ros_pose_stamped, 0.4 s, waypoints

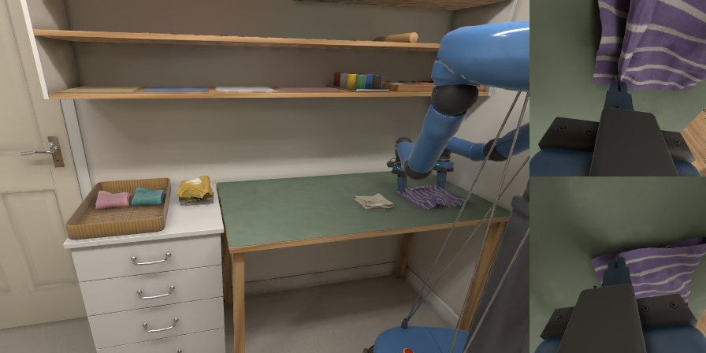R 623 -141 32, -20 -5 -98, -94 -28 21, 3. L 550 93 31, -21 -4 -98, -94 -28 21, 2. Base. Camera -848 753 620, 93 2 -36, 3 -100 2
right_pose: {position: {x: 0.6228, y: -0.1407, z: 0.0317}, orientation: {x: 0.797, y: -0.595, z: -0.068, w: 0.079}}
right_gripper: {position: 0.0026}
left_pose: {position: {x: 0.5501, y: 0.0927, z: 0.0313}, orientation: {x: 0.797, y: -0.595, z: -0.072, w: 0.079}}
left_gripper: {position: 0.0021}
base: {forward: 0.0000, left: 0.0000, turn_left: 0.000}

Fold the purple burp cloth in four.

right_pose: {position: {x: 0.6249, y: -0.1426, z: 0.0297}, orientation: {x: 0.795, y: -0.595, z: -0.098, w: 0.062}}
right_gripper: {position: 0.0000}
left_pose: {position: {x: 0.5520, y: 0.0967, z: 0.0293}, orientation: {x: 0.792, y: -0.592, z: -0.065, w: 0.136}}
left_gripper: {position: 0.0000}
base: {forward: 0.0001, left: -0.0001, turn_left: 0.000}
